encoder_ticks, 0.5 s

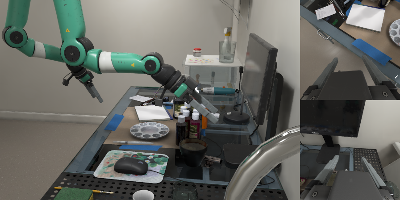R joints 42 -1 92 0 -39 1, 336 -502 218, 58 -52 -63, -67 -74 0, 74. L joints 0 -24 97 0 -44 0, 238 199 100, 48 0 -88, 0 -100 0, 80. Torso joints 549. Base. Camera -295 -1157 557, 50 81 -31, 85 -53 -1
2525,2035,3092,2044,1600,2054,74,2046,1773,3151,2046,1547,2050,80,549,0,0,2048

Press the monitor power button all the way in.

2522,1926,3263,2042,1469,2056,80,2047,1773,3151,2048,1547,2049,80,549,0,0,2048
